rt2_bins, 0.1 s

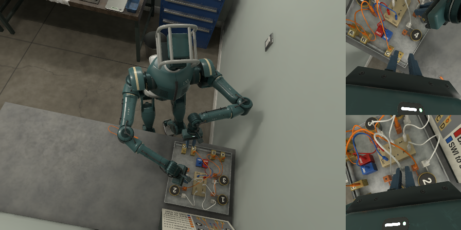R 629 -18 901, 33 48 -82, 83 -56 0, 11. L 447 33 1013, 39 -3 -92, -8 -100 0, 27. Base. Camera 727 -292 2203, -37 20 -91, 23 96 12

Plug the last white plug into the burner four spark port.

0 131 138 126 128 128 128 255 128 128 128 128 128 128 192 128 128 128
